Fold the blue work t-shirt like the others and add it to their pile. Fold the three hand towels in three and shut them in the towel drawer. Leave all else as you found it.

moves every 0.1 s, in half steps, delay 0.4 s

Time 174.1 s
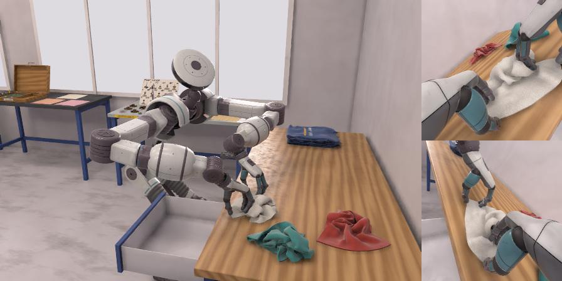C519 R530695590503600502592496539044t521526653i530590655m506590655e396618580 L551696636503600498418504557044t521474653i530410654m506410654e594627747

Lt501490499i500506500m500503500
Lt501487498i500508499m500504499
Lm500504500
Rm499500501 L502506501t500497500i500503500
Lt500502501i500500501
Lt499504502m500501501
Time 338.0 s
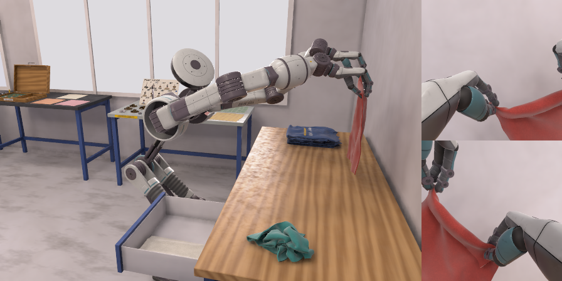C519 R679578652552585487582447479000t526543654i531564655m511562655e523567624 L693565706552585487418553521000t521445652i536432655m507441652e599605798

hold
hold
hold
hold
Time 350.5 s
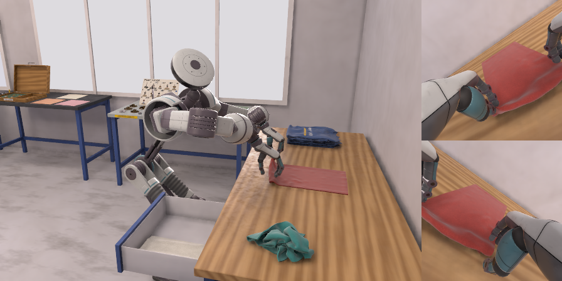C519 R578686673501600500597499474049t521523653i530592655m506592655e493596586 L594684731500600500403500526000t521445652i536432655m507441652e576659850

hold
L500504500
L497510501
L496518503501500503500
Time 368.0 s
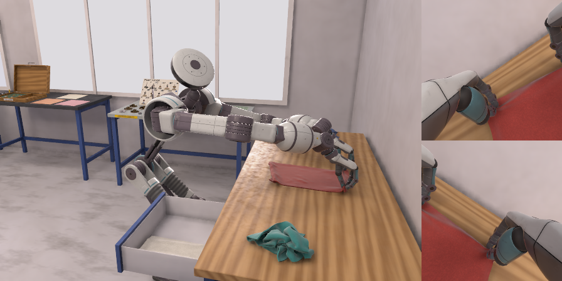C519 R669690643510599497595490471000t520546653i529566655m505565654e532611616 L686690700510599497405510529000t522447651i534435653m506432653e593658806

R537494491498498490500 L536494490498498490500
R537498491497498492500 L534496489497498492500
R536498488497498492500 L533498491497498492500e505492485
R533498491497498492500 L531500495499498493500
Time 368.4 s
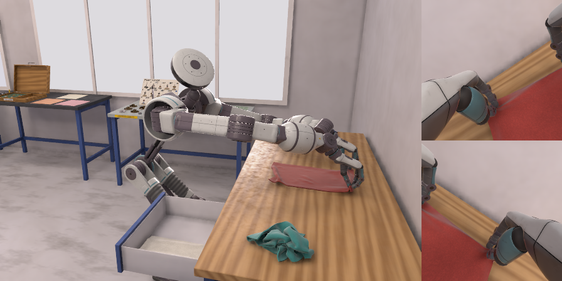C519 R676688641516599495595484473000t520546653i529566655m505565654e535612619 L693688699516599496405517527000t522447651i534435653m506432653e594658803

R528500493499500493500 L527500495499500493500
R524500491498500495500 L522500495498500495500
R520500494498500495500 L518500495
R514498498e507500512 L512498497500498496500
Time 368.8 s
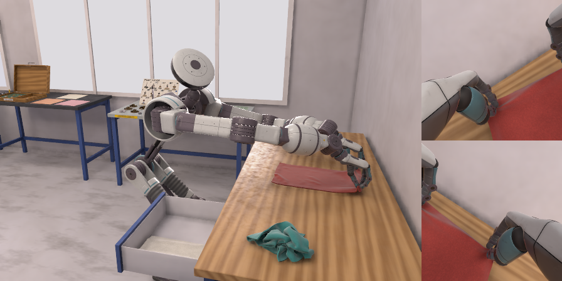C519 R684687639521598494594478475000t520546653i529566655m505565654e538616624 L700687696521598495406522525000t522447651i534435653m506432653e595656799

R506500496
hold
R500502500 L500502500
hold
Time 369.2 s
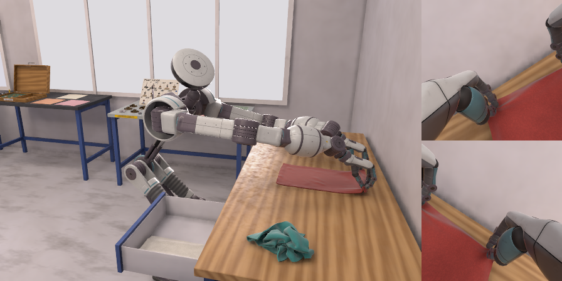C519 R689687638524597493594475475000t520546653i529566655m505565654e540618627 L704687695524597494406525525000t522447651i534435653m506432653e595656796

hold
hold
hold
R496494500 L496494503
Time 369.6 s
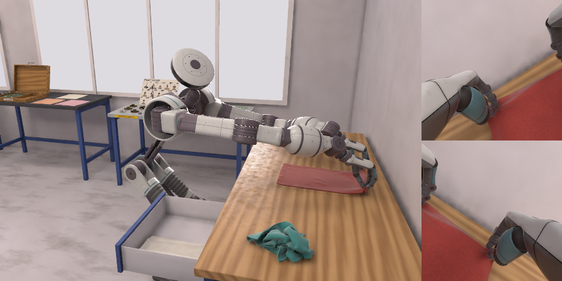C519 R689687637524597493593475475000t520546653i529566655m505565654e541617627 L704687695525597494406526524000t522447651i534435653m506432653e595656796

R492486503499498497500 L494486504
R488476503 L489478504498502499500
R481472502499500497500 L484472506499502497500
R476468509 L478468510499500497500
R471468511500500496500e477470469 L473466510497500496500
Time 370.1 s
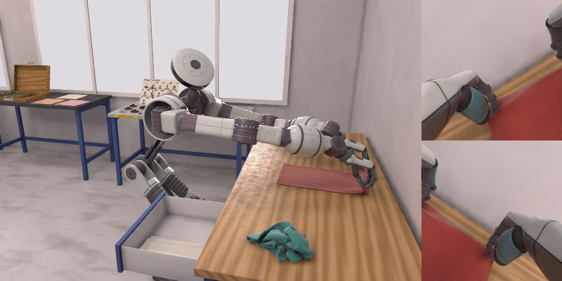C519 R688686638525597493593474475000t520546653i529566655m505565654e540616626 L704686696525597494406526524000t522447651i534435653m506432653e595656797

R467468509500500496500e471468467 L471470511497502496500
R464474510500500496500e473476468 L468474512499502497500
R463476513e474478470 L464476512499502497500
R458480514499502497500e474482470 L461480513500502496500
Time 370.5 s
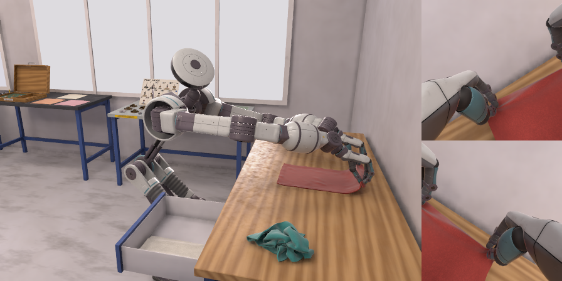C519 R684679639528596492593471476000t520546653i529566655m505565654e535611620 L699679697527596492407528525000t522447651i534435653m506432653e595656802

R456480515499502497500e471484469 L460482514
R454482514499502497500e472482471 L457484515499502497500
R454484514499502497500e470488470 L456484515499502497500
R452490517499500497500e471492473 L457490515499500497500e489502537
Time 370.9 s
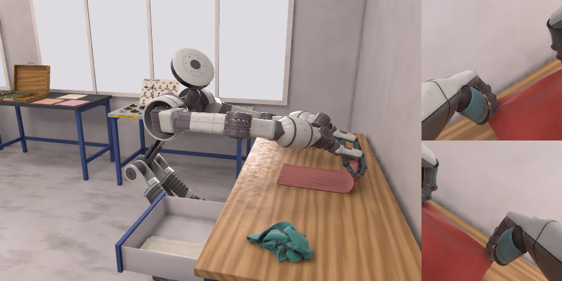C519 R675674642531595491591468475000t520546653i529566655m505565654e529606613 L692674700531595491409532526000t522447651i534435653m506432653e593656810

R453494516499500497500e472492474 L458494514499502497500e488498536
R456498515499502497500e475494477 L457496515500502496500e488502536
R453508516499502497500e477502478 L457508517499502497500e487510533
R456510515499502497500e477504478 L458510514499502497500e486508535
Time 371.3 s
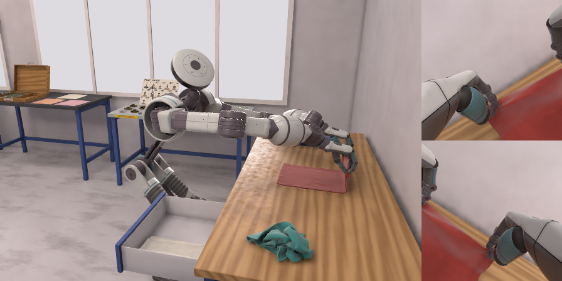C519 R666670645533594490590465474000t520546653i529566655m505565654e524604608 L683671703533594490410534526000t522447651i534435653m506432653e592657816

R456512515499502497500e480506482 L458512514499502497500
R454518514499502497500e478510481 L457516515499500497500e483514532
R456518515500500496500e480512482 L457518515499502497500e484518530
R456528515499500497500e482518483 L458526514499502497500e484518530
